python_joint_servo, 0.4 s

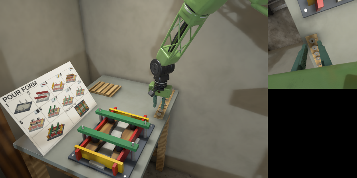R joints 7 61 90 1 29 -122, 944 -102 68, 0 1 -100, 91 41 0, 32. Torso joints 862. Base. Camera 417 516 663, 66 -55 -51, -65 -76 0
arm.servo_j([0.116, 1.073, 1.568, 0.014, 0.502, -2.123])
arm.gripper.move(0.032)
torso.move(0.862)
base.move(0.000, 0.000, 0.000)

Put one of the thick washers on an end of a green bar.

arm.servo_j([0.122, 1.103, 1.560, 0.011, 0.476, -2.142])
